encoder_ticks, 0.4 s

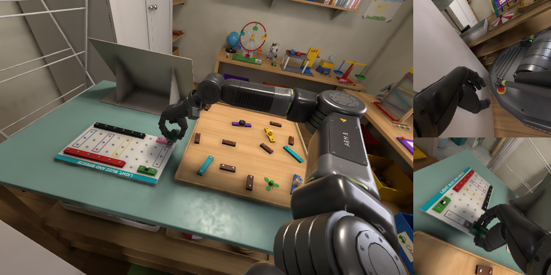R joints 119 75 -110 106 95 -49 -3, 518 -337 839, 0 0 -100, 85 53 0, 30, tips 15 23 124, 23 68 126, 6 68 125, -10 43 56, -22 41 51. L joints -54 23 1 96 128 -27 -128, 23 255 439, 5 -16 -99, -84 53 -13, 31, tips 15 -23 124, 21 -70 126, 4 -70 125, -12 -71 122, -28 -73 109. Torso joints 161. Base. Head -45 34. Camera 151 -64 1247, 47 -59 -66, -69 -71 14
3402,2903,796,3249,3131,1491,2015,30,15,23,124,23,68,126,6,68,125,-10,43,56,-22,41,51,1428,2311,2065,3136,3501,1743,597,31,15,-23,124,21,-70,126,4,-70,125,-12,-71,122,-28,-73,109,161,0,0,2048,1536,2435

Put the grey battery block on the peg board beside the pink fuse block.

3381,2851,762,3312,3051,1548,2126,15,17,48,117,22,56,122,6,56,121,-10,43,55,-21,41,52,1430,2310,2064,3133,3501,1742,596,31,15,-23,124,21,-70,126,4,-70,125,-12,-70,122,-28,-73,109,163,0,0,2048,1537,2435
